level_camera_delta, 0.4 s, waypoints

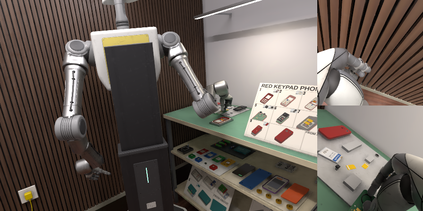R 426 428 1351, -4 99 14, 68 -8 73, 4, tips 17 36 122, 19 64 124, 7 49 68, -11 46 61. L -434 696 1114, 57 65 50, 81 -36 -46, 104, tips 9 10 133, 25 -112 135, 6 -113 135, -11 -113 131. Base. Camera 1319, -3 25 97, 99 11 0

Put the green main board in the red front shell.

R484500438499499499496t500504499i500497499m500499504r500499503 L500500500m500500500 B500500500
